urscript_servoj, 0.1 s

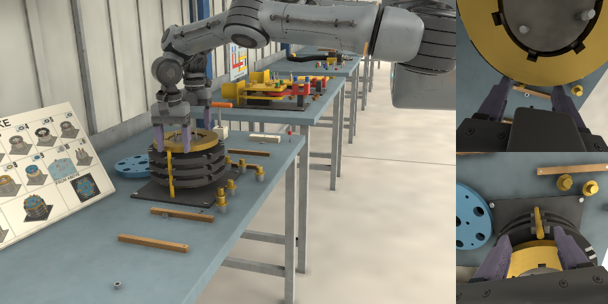R joints 102 4 -130 47 -65 37 43, 655 -139 157, 0 5 -100, -100 -8 0, 65. L joints 100 -2 -123 45 -71 31 54, 638 69 159, 0 -3 -100, -100 -8 0, 64. Torso joints 429. Base. Camera 130 1111 523, 30 -90 -32, -95 -31 -3
servoj([1.7764, 0.0754, -2.2690, 0.8235, -1.1316, 0.6437, 0.7484]) # right
rq_move(80) # right
servoj([1.7425, -0.0333, -2.1425, 0.7819, -1.2360, 0.5461, 0.9480]) # left
rq_move(80) # left
set_torso([0.429])
set_base([0.000, 0.000, 0.0000])

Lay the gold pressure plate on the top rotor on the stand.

servoj([1.7749, 0.0793, -2.2504, 0.8315, -1.1184, 0.6485, 0.7507]) # right
rq_move(81) # right
servoj([1.7408, -0.0330, -2.1278, 0.7799, -1.2234, 0.5522, 0.9546]) # left
rq_move(81) # left
